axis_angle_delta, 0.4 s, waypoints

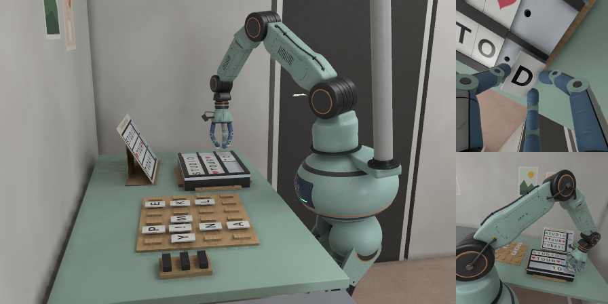R 248 -462 86, 1 14 -99, -4 -99 -14, 37, tips 0 -41 147, 17 10 147, -16 11 147. Base. Camera 612 1330 541, -20 -94 -26, -98 21 0

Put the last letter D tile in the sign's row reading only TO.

position: -0.2 -0.4 -1.7; rotation: -0.98 0.17 0.03 0.4; gripper: 2.2; thumb: 0.0 0.6 -0.1; index: -0.1 -0.3 -0.1; middle: 0.1 -0.4 -0.1
base: 0.0 0.0 0.0
